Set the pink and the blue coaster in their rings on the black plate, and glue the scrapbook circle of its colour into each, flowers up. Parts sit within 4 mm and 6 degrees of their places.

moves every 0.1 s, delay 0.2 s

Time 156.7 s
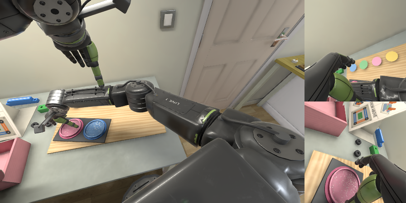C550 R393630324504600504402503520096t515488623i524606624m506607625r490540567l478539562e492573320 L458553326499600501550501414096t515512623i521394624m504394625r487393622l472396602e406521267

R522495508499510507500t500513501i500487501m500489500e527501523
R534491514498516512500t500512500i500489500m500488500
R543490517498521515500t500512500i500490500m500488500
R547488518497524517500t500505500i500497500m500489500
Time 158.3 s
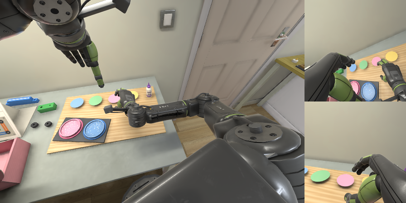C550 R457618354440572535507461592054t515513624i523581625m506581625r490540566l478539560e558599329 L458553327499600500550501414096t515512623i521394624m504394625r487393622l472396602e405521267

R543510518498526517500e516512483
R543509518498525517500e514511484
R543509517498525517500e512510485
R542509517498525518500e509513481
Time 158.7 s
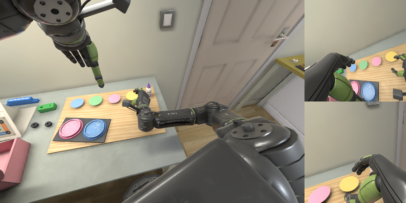C550 R476622363440558555549472582054t515513624i523581625m506581625r490540566l478539560e567605322 L458553327499600501550501414096t515512623i521394624m504394625r487393622l472396602e405521268

R538508517498524517500e506518475
R533508514498521514500e501521473
R526505510499516510500e499518477
R517502506500510507500e498512484
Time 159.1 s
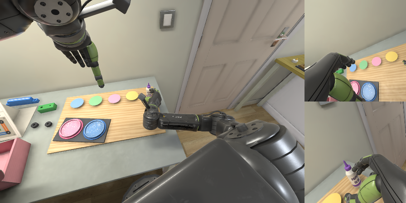C550 R494626372450546574580492559054t515512624i523581625m506581625r490540566l478539560e572611314 L458553327499600501550501414096t515512623i521394624m504394625r487393622l472396602e405521267

R509501503500506504500e498507491
hold
hold
hold
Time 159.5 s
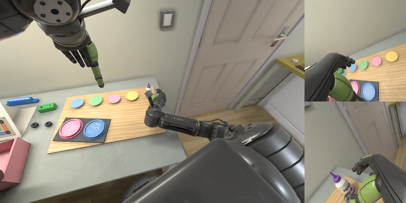C550 R501627375456542580588500548054t515512624i523581625m506581625r490540566l478539560e572616306 L458553327499600501550501414096t515512623i521394624m504394625r487393622l472396602e405521268

hold
hold
R498498498
hold
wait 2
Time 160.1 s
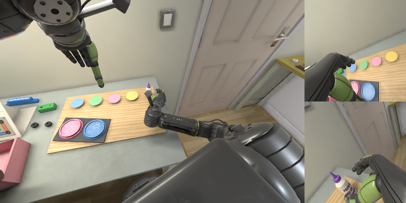C550 R501627375457542580588500548054t515512624i523581625m506581625r490540566l478539560e571616306 L458553327499600501550501414096t515512623i521394624m504394625r487393622l472396602e405521268

hold
Li501500500r500507501l500501500
Li502500500m501500500r500533498l502518507
Lm502500500r502561474l505549500
Li502500500r502555453l507563475
Lr504532452l505545455
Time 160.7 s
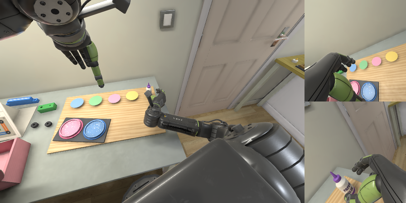C550 R501627375457542580588500548054t515512624i523581625m506581625r490540566l478539560e571617306 L458553327499600500550501414096t515512623i522395624m504394625r487415622l473406607e405521268

Lr502506471l503516460
Lr500501491l501501481
Lr500500494l501499493
R499499500 Ll501500496
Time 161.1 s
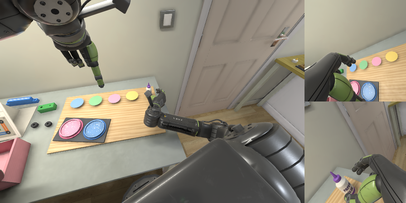C550 R501627375457542580588500548054t515512624i523581625m506581625r490540566l478539560e571617306 L458553327499600500550501414096t515512623i524395624m506394625r490459571l478461565e405521268

R498501502e496503497 Lr500500498l501500498
R496504505e493506494 Lr500500499l500500499
R495508509e491507494
R494509512
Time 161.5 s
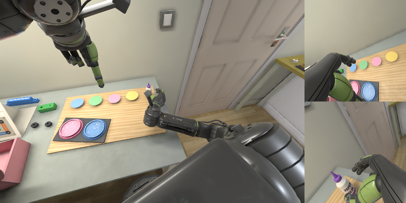C550 R500628376457542580588500548054t515512624i523581625m506581625r490540566l478539560e571617306 L458553327499600501550501414096t515512623i524395624m506394625r490460567l479461560e405521268

R494509512
R494507511
R494505510
R494504509
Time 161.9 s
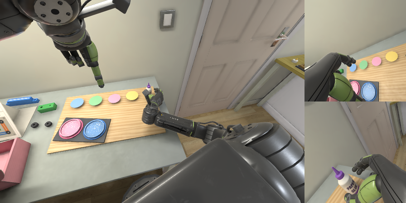C550 R498632381457542580588500548054t515512624i523581625m506581625r490540566l478539560e567619305 L458553327499600500550501414096t515512623i524395624m506394625r490460566l479461560e405521268

R496503507
R496501505
R497500503
R499500501
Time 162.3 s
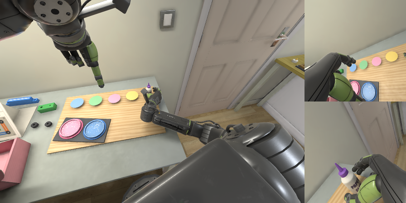C550 R496634385457542580588500548054t515512624i523581625m506581625r490540566l478539560e564619306 L458553327499600501550501414096t515512623i524395624m506394625r490460566l479461560e405521267

hold
hold
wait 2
Rt500512500i500489500m500490500
Rt500513500i500488500m500488500
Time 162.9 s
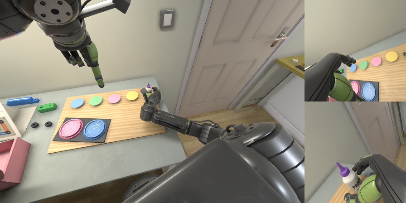C550 R495635386457542580588500548054t515512624i523581625m506581625r490540566l478539560e563619306 L458553327499600501550501414096t515512623i524395624m506394625r490460566l479461560e405521268

Rt500512500i500488500m500488500
Rt500501500i500499500m500499500
Rt500504499i500497499m500498499r500500499l501500499
Rt501509498i500496499m500497499r500500497l501500497
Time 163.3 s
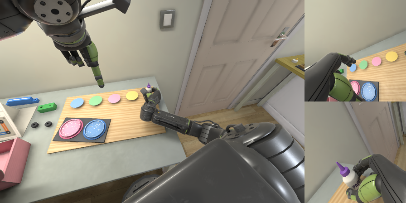C550 R495635386457542580588500548031t515524625i524569626m506570625r490540566l478539560e563619306 L458553327499600500550501414096t515512623i524395624m506394625r490460566l479461560e405521268

Rt501512498i499493499m500494499
Rt501510498r500500497
Rt501510498i499494499m500494499r500500497l501500497
Rt501511497
Rr500500497
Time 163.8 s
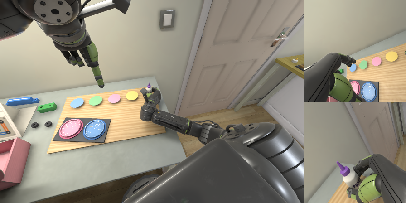C550 R495635386457542580588500548027t515526624i523568625m507569625r490540563l479539557e563619306 L458553327499600500550501414096t515512623i524395624m506394625r490460566l479461560e405521268

R500497499r500501497l500500498
R500494498
R500488496
R501481495500499499500t500510498m499494498r500501498l500501498e503496505
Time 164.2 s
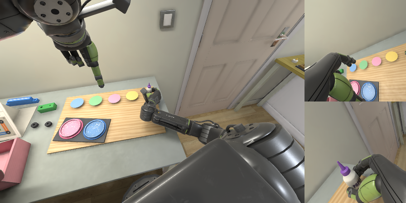C550 R495635386457542580588500548027t515526624i523567625m507569625r490540560l479539554e563619306 L458553327499600500550501414096t515512623i524395624m506394625r490460566l479461560e405521267

R498477492502498496500e503495507
R492478489505496490500
R485481486508493484500r499501499l500501499
R478484483511489477500
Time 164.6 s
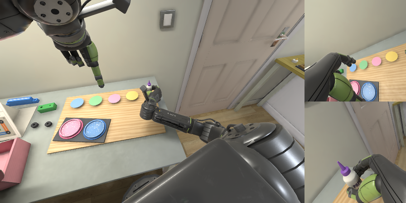C550 R495628384457543579587497549027t515526624i523567625m506569625r490541557l479540552e564618308 L458553327499600500550501414096t515512623i524395624m506394625r490460566l479461560e405521267

R473487480514487472500e495494510
R472488479515487471500e495493512
R472488479515487470500
R471488479514486470500
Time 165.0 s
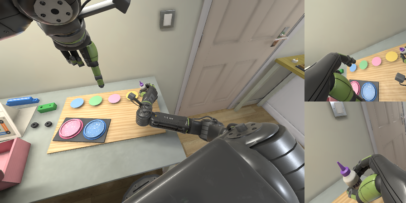C550 R486621378459544580573462558027t515526624i523567625m506569625r490542556l478541551e562616311 L458553327499600501550501414096t515512623i524395624m506394625r490460566l479461560e405521268

R471488479514486470500
R471488479514486470500e497490513
R472490480514486470500e497488515
R472492480514486471500e497488514
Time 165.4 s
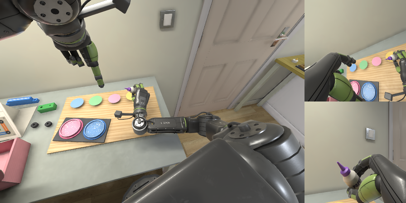C550 R474616369463544582534425556027t515526624i523567625m506568625r490542556l478541551e560614315 L458553327499600500550501414096t515512623i524395624m506394625r490460566l479461560e405521267

R472494479514486471500e496488513
R471495479515486470500e495488514
R471498479515486470500e494487514
R472500479514486470500e492487514
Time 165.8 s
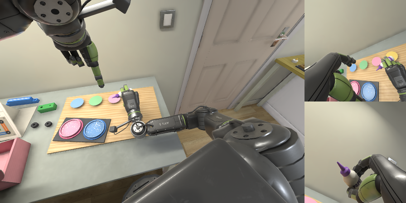C550 R462613360466542584486409540027t515526624i523567625m506568625r490542556l478541551e558609321 L458553327499600501550501414096t515512623i524395624m506394625r490460566l479461560e405521267

R472502479514486470500e490486514
R472505479514486470500e487485514
R472506480514486470500e484484514
R472507480514486470500e480482515
